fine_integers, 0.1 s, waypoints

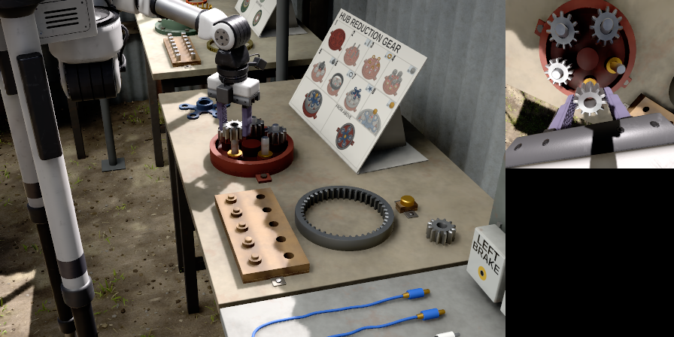R 556 30 101, 0 0 -100, 49 -87 0, 53. Base. Camera -15 -1110 726, 41 76 -50, 88 -48 -1
55608,2956,10128,30366,7970,58,5291,0,0,0

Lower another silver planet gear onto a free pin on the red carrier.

55590,2944,8906,30326,8091,65,4092,42,-44,8
